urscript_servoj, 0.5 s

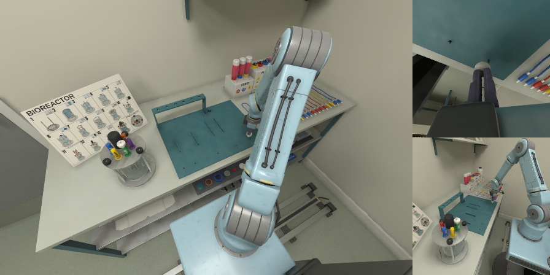R joints 48 37 9 118 -20 30 -79, 400 -295 78, 1 -1 -100, 67 -74 1, 4. Torso joints 528. Base. Camera 8 150 710, 56 -28 -78, -45 -90 0
servoj([0.8329, 0.6385, 0.1570, 2.0521, -0.3466, 0.5265, -1.3821])
rq_move(239)
set_torso([0.528])
set_base([0.000, 0.000, 0.0000])

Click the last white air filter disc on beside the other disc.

servoj([0.6583, 0.4636, 0.2416, 2.1899, -0.3816, 0.5848, -1.3606])
rq_move(255)
